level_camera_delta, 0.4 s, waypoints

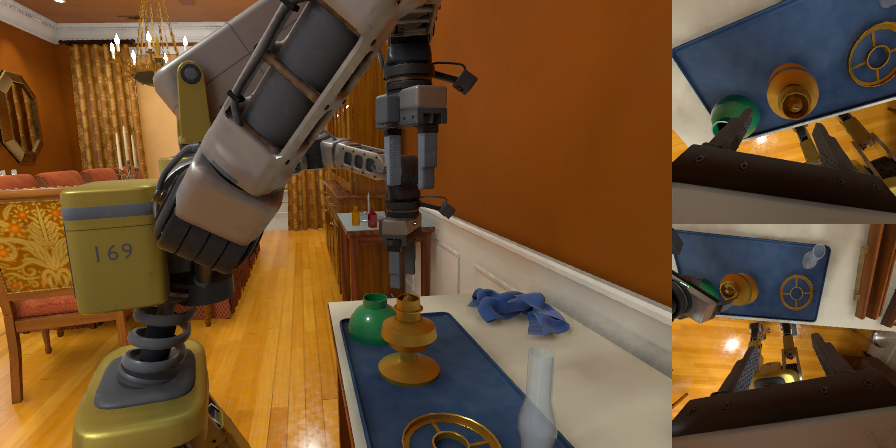R 104 44 585, 0 100 0, 39 0 -92, 74. L 127 252 786, 0 100 0, -44 0 -90, 84. Base. Camera 1217, -1 18 98, 100 4 0

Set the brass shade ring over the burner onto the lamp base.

R520638481500482500500 L480502564499450501500 B500500500
